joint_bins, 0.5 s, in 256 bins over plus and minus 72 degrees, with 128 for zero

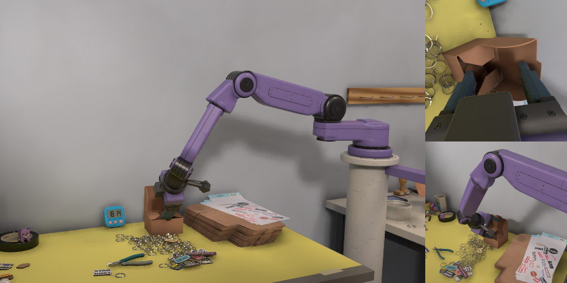R joints 19 -17 72 77 -64 59 53, 556 -227 85, -9 -77 -64, -8 -63 77, 73. Camera 1120 1184 497, -45 -88 -15, -89 45 2

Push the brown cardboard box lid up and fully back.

132 130 121 133 136 115 118 228
